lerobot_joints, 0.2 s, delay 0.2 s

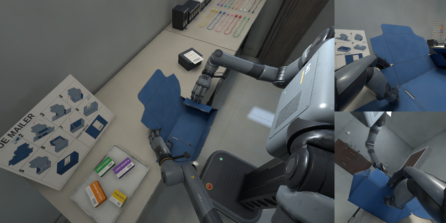R joints 0 27 -6 104 106 -83 -79, 418 -100 879, -3 68 -73, -3 73 68, 29, tips 17 24 124, 26 70 125, 6 70 124, -15 70 121. L joints -8 54 -38 110 24 1 50, 479 156 827, 22 -66 -72, -91 12 -39, 53, tips 18 -13 119, 27 -83 124, 6 -83 125, -16 -84 121. Torso joints 695. Base. Camera 269 418 1565, 31 -45 -84, -85 -52 -4
{"right_j1.pos": -0.4, "right_j2.pos": 27.1, "right_j3.pos": -6.0, "right_j4.pos": 103.8, "right_j5.pos": 105.9, "right_j6.pos": -82.9, "right_j7.pos": -78.9, "right_grip.pos": 30, "right_thumb_x.pos": 16.9, "right_thumb_y.pos": 24.0, "right_thumb_z.pos": 123.8, "right_index_x.pos": 25.6, "right_index_y.pos": 69.7, "right_index_z.pos": 124.8, "right_middle_x.pos": 5.6, "right_middle_y.pos": 69.7, "right_middle_z.pos": 124.3, "right_ring_x.pos": -14.6, "right_ring_y.pos": 70.0, "right_ring_z.pos": 120.8, "left_j1.pos": -8.1, "left_j2.pos": 53.6, "left_j3.pos": -38.1, "left_j4.pos": 109.7, "left_j5.pos": 24.2, "left_j6.pos": 1.5, "left_j7.pos": 49.5, "left_grip.pos": 56, "left_thumb_x.pos": 18.2, "left_thumb_y.pos": -13.3, "left_thumb_z.pos": 119.3, "left_index_x.pos": 26.9, "left_index_y.pos": -83.5, "left_index_z.pos": 124.4, "left_middle_x.pos": 5.6, "left_middle_y.pos": -83.1, "left_middle_z.pos": 124.6, "left_ring_x.pos": -15.9, "left_ring_y.pos": -83.7, "left_ring_z.pos": 121.0, "t1.pos": 695.2, "forward.pos": 0.0, "left.pos": 0.0, "turn_left.pos": 0.0}

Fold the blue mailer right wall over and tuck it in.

{"right_j1.pos": -1.4, "right_j2.pos": 27.1, "right_j3.pos": -5.2, "right_j4.pos": 104.0, "right_j5.pos": 105.8, "right_j6.pos": -81.9, "right_j7.pos": -79.2, "right_grip.pos": 30, "right_thumb_x.pos": 17.0, "right_thumb_y.pos": 24.1, "right_thumb_z.pos": 123.8, "right_index_x.pos": 25.7, "right_index_y.pos": 69.6, "right_index_z.pos": 124.7, "right_middle_x.pos": 5.6, "right_middle_y.pos": 68.8, "right_middle_z.pos": 124.0, "right_ring_x.pos": -15.1, "right_ring_y.pos": 69.8, "right_ring_z.pos": 120.9, "left_j1.pos": 4.6, "left_j2.pos": 58.4, "left_j3.pos": -49.4, "left_j4.pos": 102.8, "left_j5.pos": 27.7, "left_j6.pos": 7.6, "left_j7.pos": 51.9, "left_grip.pos": 68, "left_thumb_x.pos": 4.0, "left_thumb_y.pos": -1.4, "left_thumb_z.pos": 118.3, "left_index_x.pos": 26.9, "left_index_y.pos": -83.6, "left_index_z.pos": 125.4, "left_middle_x.pos": 5.6, "left_middle_y.pos": -83.3, "left_middle_z.pos": 124.6, "left_ring_x.pos": -15.5, "left_ring_y.pos": -83.8, "left_ring_z.pos": 120.9, "t1.pos": 694.5, "forward.pos": 0.0, "left.pos": 0.0, "turn_left.pos": 0.0}
